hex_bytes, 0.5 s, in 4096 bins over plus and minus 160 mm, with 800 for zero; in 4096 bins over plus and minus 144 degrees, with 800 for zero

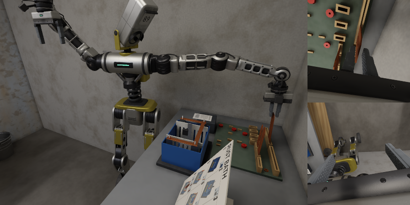R -478 36 835, 0 100 0, -96 0 28, 110. L 611 406 767, 7 100 -4, 90 -7 -42, 16. Base. Camera 601, -1 39 92, 100 2 0

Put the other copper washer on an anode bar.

80080080080080080000071D8135A28048027B6B83800800800
